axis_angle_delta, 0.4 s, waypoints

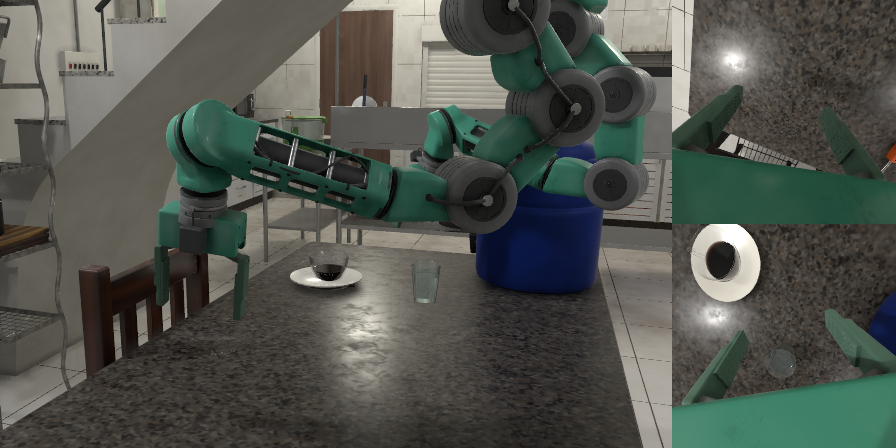R 332 -297 963, 35 -14 -93, -37 -93 0, 104. L 333 463 973, 15 -8 -99, -94 -33 -12, 104. Base. Camera -291 1153 1283, 49 -85 -21, -86 -50 1

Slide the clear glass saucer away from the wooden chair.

right position: 0.1 0.0 0.0; rotation: -0.82 -0.51 -0.26 0.1
left position: 0.1 0.0 0.1; rotation: -0.16 -0.99 0.01 0.2
base: -6.1 2.5 -7.7
